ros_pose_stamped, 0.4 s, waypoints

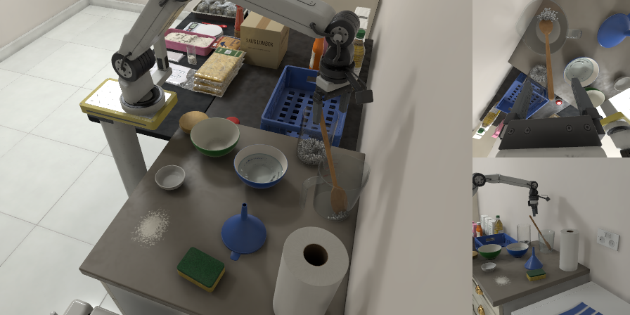R 664 -68 278, 8 -4 -100, -67 -74 -2, 64. Camera 669 -714 769, -23 65 -72, 94 33 0
pose: {position: {x: 0.6635, y: -0.0676, z: 0.2778}, orientation: {x: 0.932, y: -0.359, z: 0.043, w: 0.004}}
gripper: {position: 0.0639}

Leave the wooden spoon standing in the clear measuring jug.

pose: {position: {x: 0.6495, y: -0.0687, z: 0.3271}, orientation: {x: 0.922, y: -0.358, z: 0.142, w: 0.044}}
gripper: {position: 0.0669}
